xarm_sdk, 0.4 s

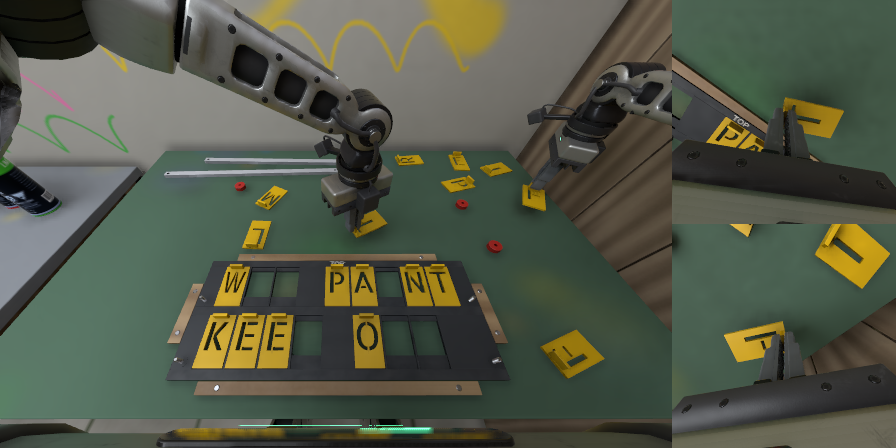R 535 -481 53, 1 0 -100, 88 -48 1, 4. L 409 -35 51, 1 0 -100, 48 -88 0, 4. Base. Head 0 50. Camera 117 0 396, 65 0 -76, 0 -100 0
right.set_servo_cartesian([534.6, -481.0, 52.8, 179.7, -0.2, 61.1])
right.set_gripper_position(31)
left.set_servo_cartesian([409.1, -35.2, 51.2, 180.0, -0.3, 28.5])
left.set_gripper_position(31)
base.move(0.0, 0.0, 0.0)
head.move(-0.1, 49.7)

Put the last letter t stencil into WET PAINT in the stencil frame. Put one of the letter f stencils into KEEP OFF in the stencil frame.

right.set_servo_cartesian([480.5, -411.4, 72.1, 179.9, 0.2, 66.1])
right.set_gripper_position(0)
left.set_servo_cartesian([387.3, 1.6, 65.0, 180.0, 0.1, -5.2])
left.set_gripper_position(0)
base.move(0.1, 0.0, 0.0)
